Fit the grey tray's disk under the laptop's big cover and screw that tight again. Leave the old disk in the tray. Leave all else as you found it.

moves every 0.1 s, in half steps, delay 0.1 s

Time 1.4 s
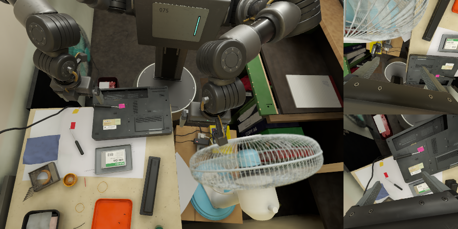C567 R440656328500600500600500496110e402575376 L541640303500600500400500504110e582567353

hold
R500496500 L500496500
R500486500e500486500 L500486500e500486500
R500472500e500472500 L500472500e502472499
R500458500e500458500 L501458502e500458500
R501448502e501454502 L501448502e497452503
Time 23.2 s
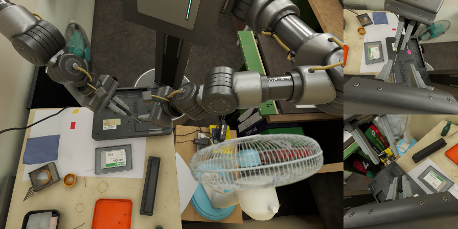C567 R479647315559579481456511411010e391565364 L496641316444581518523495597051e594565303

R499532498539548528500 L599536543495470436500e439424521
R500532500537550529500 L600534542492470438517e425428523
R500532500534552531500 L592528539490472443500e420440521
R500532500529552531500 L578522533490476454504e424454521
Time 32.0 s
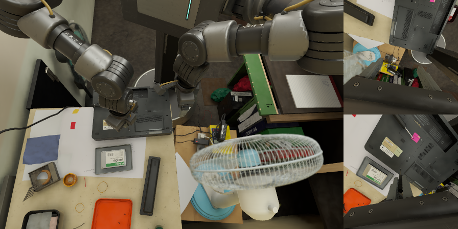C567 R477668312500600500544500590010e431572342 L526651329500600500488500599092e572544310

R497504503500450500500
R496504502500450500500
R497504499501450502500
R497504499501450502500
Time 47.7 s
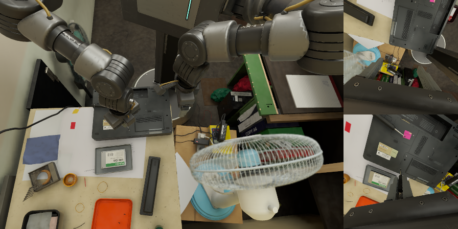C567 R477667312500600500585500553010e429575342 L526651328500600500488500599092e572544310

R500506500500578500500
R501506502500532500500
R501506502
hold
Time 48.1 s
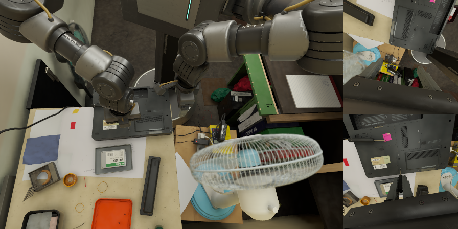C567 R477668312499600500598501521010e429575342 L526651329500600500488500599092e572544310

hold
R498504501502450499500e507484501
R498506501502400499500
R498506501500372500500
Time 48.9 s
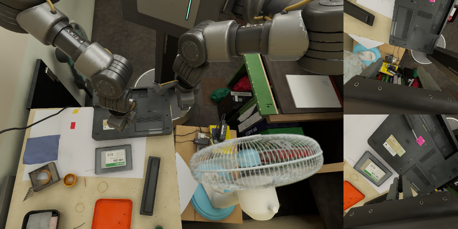C567 R477668312500600500515500599010e433567343 L526651329500600500488500599092e572544310

R500506500500370500500e524472505
R498506501500370500500
R498506501500370500500e517482503
R500506500498368501500e511492500
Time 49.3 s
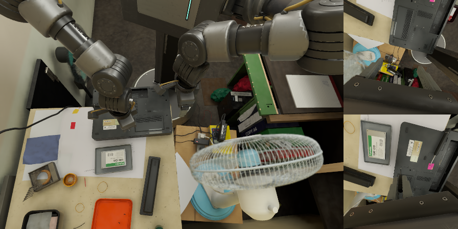C567 R477668312501600500441500581010e436563344 L526651329500600500488500599092e572544310

R500506500500368500500e504502498
R500506500500370500500
R500506500500368500500e502504499
R500506500500368500500e499506498
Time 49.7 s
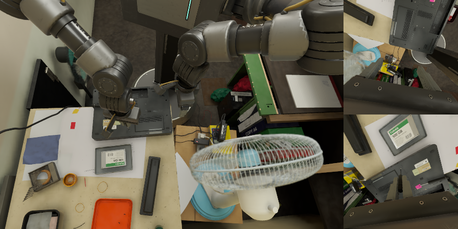C567 R477668312500600500400500504010e438561344 L526651329500600500488500599092e572544310

R500506500500370500500e499506498
R500506500500368500500e497504499
R500506500500370500500e497504499
R500506500500368500500e497508497
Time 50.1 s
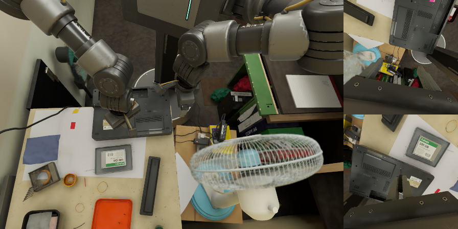C567 R477668312500600500435500424010e438561344 L526651329500600500488500599092e572544310

R500506500502370499500e497508497
R500506500502370499500
R500506500502378499500e497504499
R500506500500420500500
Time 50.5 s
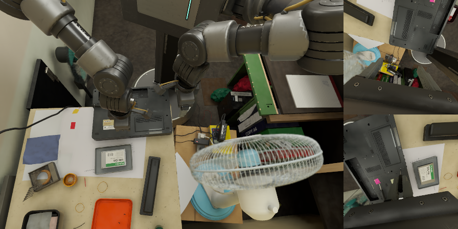C567 R477668312500600500528500404010e438561344 L526651329500600500488500599092e572544310

R500506500500464500500
hold
hold
R500498500
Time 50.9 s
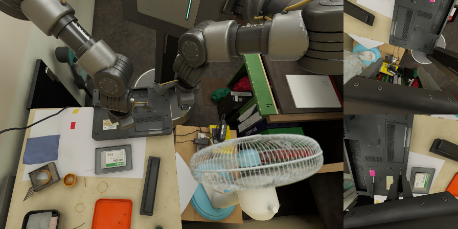C567 R477668312499600500542500409010e438561344 L526651329500600500488500599092e572544310

R500492500500508500500
R500492500499550498500
R500496500499596498500
R500500500500622500500
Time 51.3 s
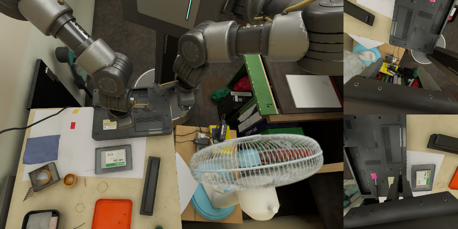C567 R477667312500600500511500401010e435563344 L526651328500600500488500599092e572544310

R500500500500626500500
R500500500500628500500
R500500500500630500500
R500500500500628500500
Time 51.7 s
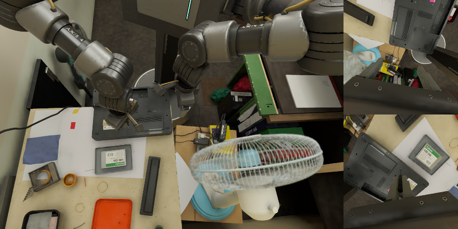C567 R477667312500600500430500429010e431569342 L526651328500600500488500599092e572544310

R498500501500630500500
R500500500500628500500
R500500500501628502500e499512498
R500500500501628502500e502502499
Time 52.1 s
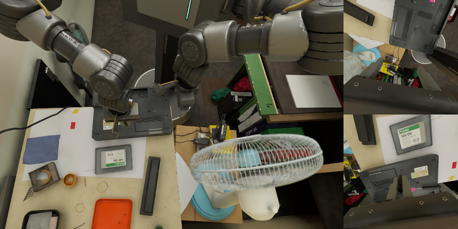C567 R477667312500600500401500511010e429575342 L526651328500600500488500599092e572544310

R500500500500630500500e504494500
R501500502500628500500e498498501
R499500503500628500500e498498501
R500500500500628500500e500502500
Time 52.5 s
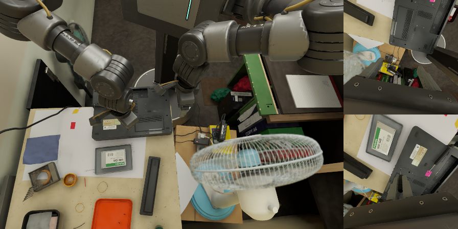C567 R477667312500600500437500578010e429574342 L526651328500600500488500599092e572544310

R500500500500630500500e500500500
R500500500500630500500e500500500
R501498502500628500500e500498500
R501500502500628500500e500502500
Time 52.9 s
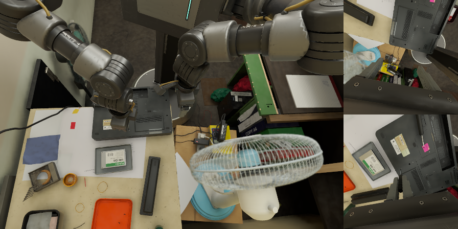C567 R477667312500600500533500594010e429574342 L526651328500600500488500599092e572544310

R500500500500628500500e500500500
R500502500500628500500e502502499
R500504500500620500500
R501508502500580500500
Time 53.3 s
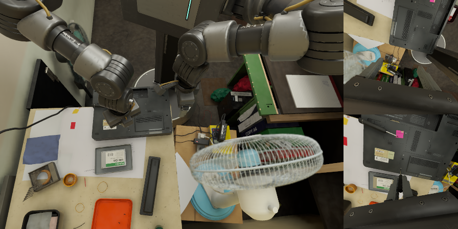C567 R477667312500600500594500535010e429575342 L526651328500600500488500599092e572544310

R498508501500534500500
hold
hold
R498506501500450500500e509488500
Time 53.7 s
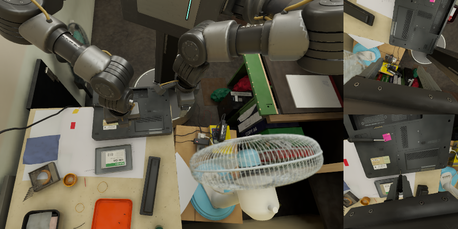C567 R477668312500600500598500520010e428577342 L526651329500600500488500599092e572544310

R498506501500400500500
R498506501500372500500
R498506501501370502500e516474502
R498506501501368502500
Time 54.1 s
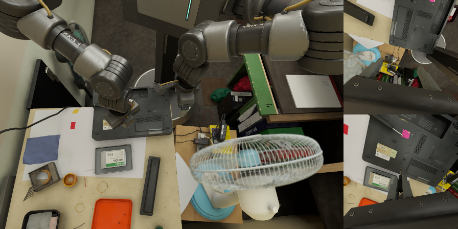C567 R477668312501600500566500576010e429573342 L526651329500600500488500599092e572544310

R498506501501370502500
R498504501501370502500e519472503
R499504498501370502500
R499506498500368500500e526468504
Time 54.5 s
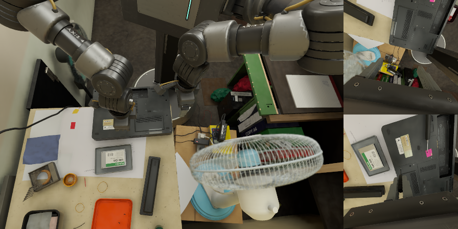C567 R477668312500600500471500596010e434566343 L526651328500600500488500599092e572544310

R500506500500368500500
R498506501498368501500
R500506500498370501500e512490501
R499506498500370500500e502502499
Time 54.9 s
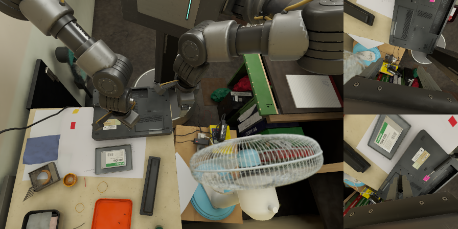C567 R477668312500600500411500546010e437561344 L526651329500600500488500599092e572544310

R499506498500372500500e502502499
R500506500500370500500e497504499
R500506500498368501500e500502500
R500506500500368500500e502502499
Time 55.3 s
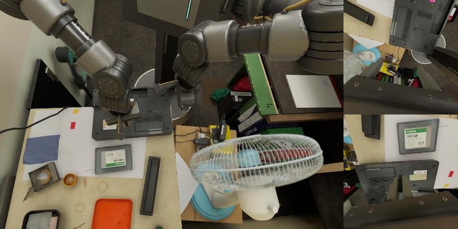C567 R477668312500600500414500450010e438561344 L526651329500600500488500599092e572544310

R500506500500370500500e495508498
R500506500500370500500
R500506500501368497500e496504500
R500506500502368499500e496504500
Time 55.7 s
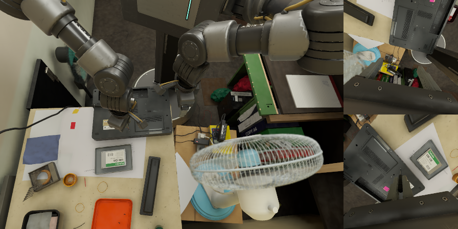C567 R477668312500600500485500401010e438561344 L526651329500600500488500599092e572544310

R500506500500376500500e495508498
R500506500500418500500
hold
hold
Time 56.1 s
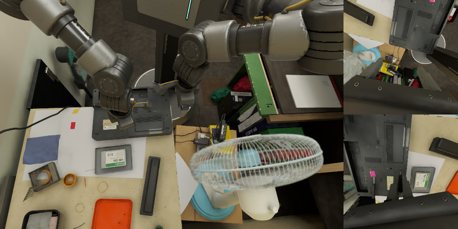C567 R477668312500600500541500409010e438561344 L526651329500600500488500599092e572544310

hold
R500500500
R500496500500506500500
R500496500500548500500
